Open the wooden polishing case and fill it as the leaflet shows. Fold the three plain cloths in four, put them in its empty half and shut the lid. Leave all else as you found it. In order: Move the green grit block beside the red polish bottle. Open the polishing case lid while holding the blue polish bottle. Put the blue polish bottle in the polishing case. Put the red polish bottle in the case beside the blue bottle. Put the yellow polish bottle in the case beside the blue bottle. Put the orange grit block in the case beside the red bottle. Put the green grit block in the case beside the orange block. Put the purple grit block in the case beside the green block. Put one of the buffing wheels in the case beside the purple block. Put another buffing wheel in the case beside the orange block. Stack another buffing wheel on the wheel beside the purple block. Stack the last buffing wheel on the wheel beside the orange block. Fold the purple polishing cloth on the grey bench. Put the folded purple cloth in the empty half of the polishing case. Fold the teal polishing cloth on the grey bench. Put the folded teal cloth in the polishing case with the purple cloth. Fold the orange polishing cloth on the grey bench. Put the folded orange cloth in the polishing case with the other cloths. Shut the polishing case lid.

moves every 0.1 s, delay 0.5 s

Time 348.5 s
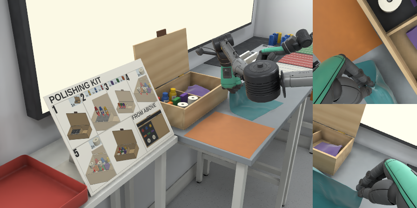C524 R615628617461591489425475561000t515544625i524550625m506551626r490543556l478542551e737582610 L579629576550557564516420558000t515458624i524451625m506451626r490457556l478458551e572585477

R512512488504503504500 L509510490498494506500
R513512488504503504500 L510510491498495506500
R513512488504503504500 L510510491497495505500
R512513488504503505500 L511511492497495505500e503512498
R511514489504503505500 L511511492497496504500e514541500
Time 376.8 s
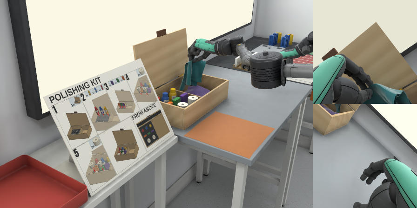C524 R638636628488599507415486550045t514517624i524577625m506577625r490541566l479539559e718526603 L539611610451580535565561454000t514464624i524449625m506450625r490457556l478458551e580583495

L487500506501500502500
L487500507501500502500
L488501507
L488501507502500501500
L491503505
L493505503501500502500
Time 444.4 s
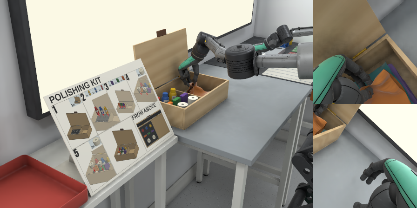C524 R606632641485598509415483549045t515517624i524577625m506577625r490540566l479539559e719582639 L538640611514599490580483443002t516463623i524446625m506445625r490460561l478460555e566584517

L499495501509500512500
L499494501509500512500
L499493501508500512500l501501501
L498492501508500511500e496499491
L499491502507500511500
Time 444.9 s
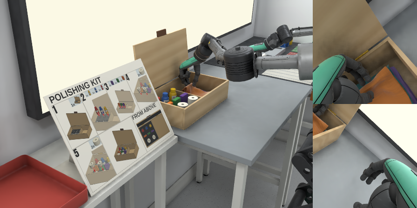C524 R606632641485598509415483549045t515517624i524577625m506577625r490540566l479539559e719582639 L537639612503600498582496442018t515469624i524436625m506437625r490460566l478460558e563585512

L498490501507500510500t500501500i500499500m500499500
L501489500506500508500
L501487497504500505500t500502500i500498500m500498500
L502485496502500504500
L503484496501500503500t500503500i500498500m500497500
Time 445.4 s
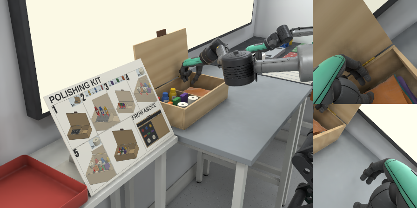C524 R606632641485598509415483549045t515517624i524577625m506577625r490540566l479539559e719582639 L536635613481597514579524444020t515471624i524436625m506436625r490460566l479461559e561585507

L504484496501500502500i500498500
L504484495501500501500i500498500
L503487496501500501500
L503491497501500501500
L501495499
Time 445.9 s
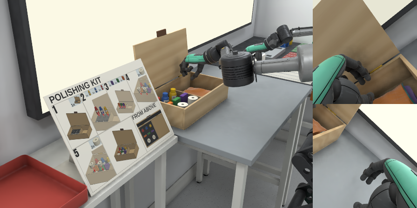C524 R606632641485598509415483549045t515517624i524577625m506577625r490540566l479539559e719582639 L536629612472594520577535446023t515472624i524434625m506434625r490460566l479461559e560585504

hold
hold
hold
L500496498e498495498
L500492496500500501500t500501500m500499500
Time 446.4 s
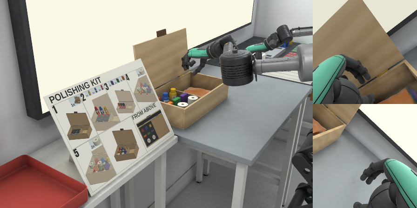C524 R606632641485598509415483549045t515517624i524577625m506577625r490540566l479539559e719582639 L537623611470593522576537446027t515474624i524432625m506432625r490460566l479461559e559583501

L499486493501500501500
L499481491501500502500
L499476489502500502500
L499475488502500502500i500499500
L499476488501500502500
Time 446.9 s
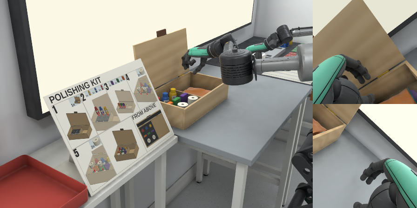C524 R606632641485599508415483549045t515517624i524577625m506577625r490540566l479539559e719582639 L537622610469593522576538447028t515474624i524432625m506432625r490460566l479461559e558582501

L498476489501500502500e497489489
L496476490501500502500e497487489
L494476491501500502500
L491477493501500502500
L489476495502500502500
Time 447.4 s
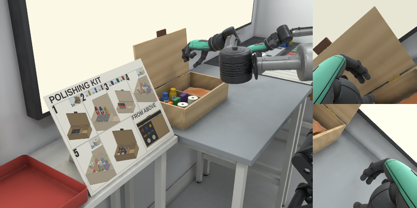C524 R606632641485598509415483549045t515517624i524577625m506577625r490540566l479539559e719582639 L536611605466591524574542448029t515475624i524431625m506431625r490460566l479461559e557579495

L487477496
L486476496501500502500
L486477496501500502500
L487477496501500502500
L486477497501500502500e499489495
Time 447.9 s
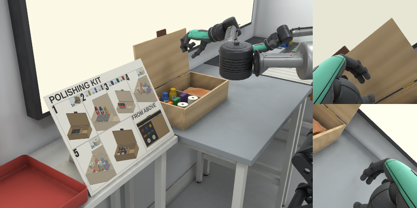C524 R606632641485598509415483549045t515517624i524577625m506577625r490540566l479539559e719582639 L533599601463589526573545449029t515475624i524431625m506431625r490460566l479461559e556574491

L486478497501500502500
L486481500501500501500
L485484502501500501500
L485488505501500501500
L485490507
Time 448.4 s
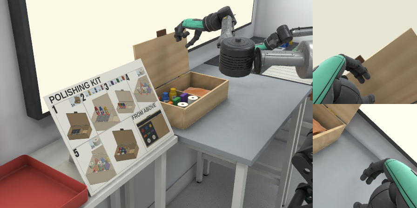C524 R606632641485598509415483549045t515517624i524577625m506577625r490540566l479539559e719582639 L526588600460587528571549449029t515475624i524431625m506431625r490460566l479461559e555570488

L485491508
L485491508
L485491507501500501500
L487491507
L489493505
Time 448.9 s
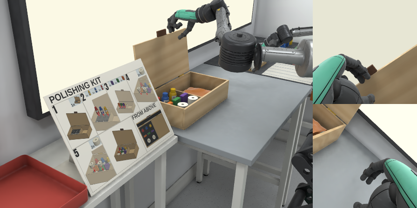C524 R606632641485598509415483549045t515517624i524577625m506577625r490540566l479539559e719583639 L517580602459586529570550450029t515475624i524431625m506431625r490460566l479461559e555567490

L493495503
hold
hold
hold
L498500501
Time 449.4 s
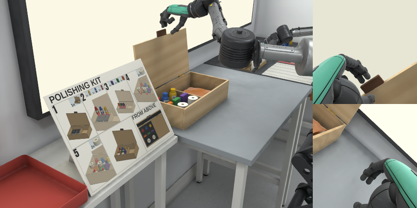C524 R606632641485598509415483549045t515517624i524577625m506577625r490540566l479539559e719583639 L511576605458586529570551450029t515475624i524431625m506431625r490460566l479461559e556566494

L497501502e501497502
L495502503
L494502504
L493505505
L493504505
L493503505
